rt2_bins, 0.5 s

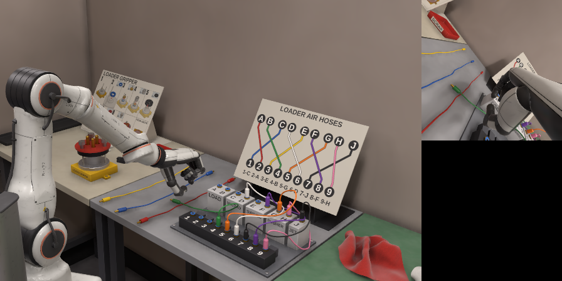R 589 -240 102, 19 -36 -91, 90 -30 31, 8, tips 24 46 154, 25 88 157, 9 61 105, -14 58 93, -31 56 84. Base. Camera -938 -658 890, 91 21 -36, 23 -97 2

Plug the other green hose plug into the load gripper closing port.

0 166 161 107 204 131 128 240 128 128 128 128 128 128 128 128 128 128 128 128 128 128 128 128 128 128
